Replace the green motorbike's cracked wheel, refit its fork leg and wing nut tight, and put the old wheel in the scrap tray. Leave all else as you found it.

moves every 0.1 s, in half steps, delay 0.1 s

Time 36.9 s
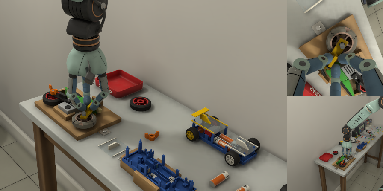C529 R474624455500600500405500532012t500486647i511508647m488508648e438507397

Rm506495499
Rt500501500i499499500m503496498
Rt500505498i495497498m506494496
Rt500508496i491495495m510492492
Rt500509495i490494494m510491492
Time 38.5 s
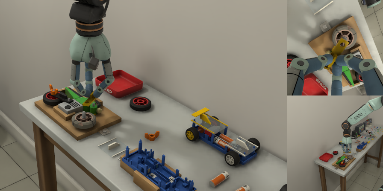C529 R478615454501600500405500532004t500487646i508505644m496507646e437505393

R600512481
R577542486500500500500
R551568490
R526574494
R508562499
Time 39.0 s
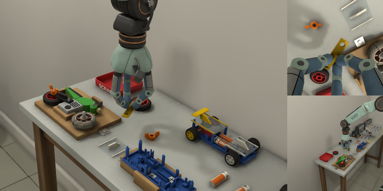C529 R500622450499600500405499532004t500487646i508505644m496507646e449513398

R500542500
R498528499
R498514499
R500506500
hold
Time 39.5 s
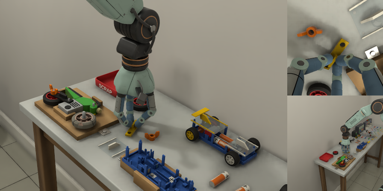C529 R501633450500600500405500532004t500487646i508505644m496507646e453518401

R500500500
Rt500506498i496497498m506493496
Rt500502499i499499499m502498498
Rt500499500i501501500m499501500
Rt500497500i503502500m497502500
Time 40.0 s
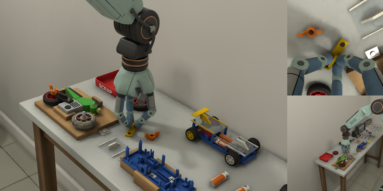C529 R501633450500600500405500532006t500486646i508506644m495507646e453518401

Rt500495500i504502500m495502500
Rt500493500i506503501m490504500
Rt500497501i506503502m490502501
Rt500499501i505502502
R500498500
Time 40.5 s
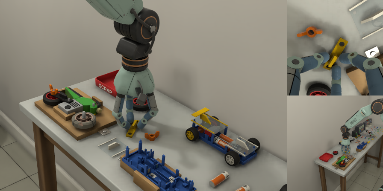C529 R501633450500600500405500532021t500480647i515509646m485511647e453518401

R500488500m498500500
R500476500
R500468500
R500464500i501501500
R500478500
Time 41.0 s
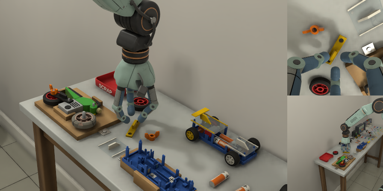C529 R502627450500600500405500532024t500480647i517510646m483511647e451516399

hold
R500500500
hold
R500496500t500494500i505503500m495502500
R500478500t500482500i515508500m485508500
R493460500500502500500t500482500i515508500m485509500
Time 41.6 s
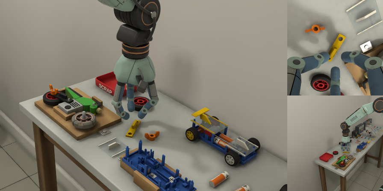C529 R501625450500600500405500532027t500479647i519511646m482511647e450515398

R468452497500504500500i511506500
R440458494500506500500m495503500
R419474493500510500500
R409492493499512502500
R410506492499512502500
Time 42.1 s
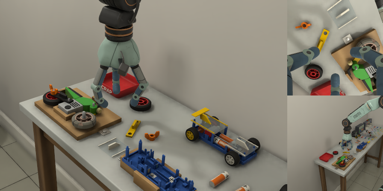C529 R490615449501600500407500537061t500461647i534519646m467519647e441506393

R417514492499510502500
R447524494502506501500
R477532498
R493524500499502502500
hold
